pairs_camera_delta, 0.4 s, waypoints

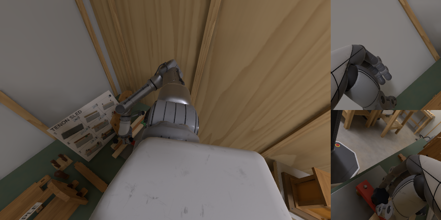R -245 200 759, 0 69 72, -16 71 -68, 24, tips 15 30 134, 27 73 135, 6 67 133, -11 47 60. L -649 339 207, -30 43 85, 66 74 -15, 32, tips 15 -27 134, 25 -75 135, 7 -74 135, -11 -75 131. Base. Head -81 46. Camera 1589, 0 -70 -72

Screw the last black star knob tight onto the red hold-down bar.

R: position x=+4 y=+0 z=+2 rotation rx=+0.2 ry=+23.3 rz=+24.3 grip=-14 thumb thumb_x=+3 thumb_y=+35 thumb_z=-14 index index_x=-3 index_y=-20 index_z=-7 middle middle_x=+0 middle_y=-10 middle_z=-5 ring ring_x=+0 ring_y=-1 ring_z=+0 | L: position x=+0 y=+0 z=+0 rotation rx=+0.0 ry=-0.2 rz=-0.1 grip=-1 thumb thumb_x=+0 thumb_y=-1 thumb_z=+0 | base forward=+0 left=+0 turn_left=+0.0 | head pan=+0.1 tilt=+0.0
